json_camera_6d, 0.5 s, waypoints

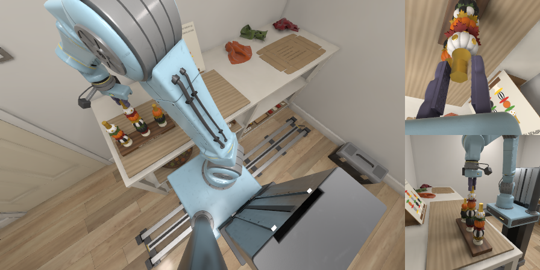R -329 -131 538, 0 46 89, -96 -26 13, 27. Camera 700, 0 -46 -89
{"arm": {"position": [-0.329, -0.131, 0.538], "rotation": [-0.289, 0.849, -0.442, -0.957, -0.256, 0.133], "gripper": 0.027}}

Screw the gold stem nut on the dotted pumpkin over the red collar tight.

{"arm": {"position": [-0.326, -0.118, 0.532], "rotation": [0.727, 0.609, -0.317, -0.686, 0.645, -0.337], "gripper": 0.027}}
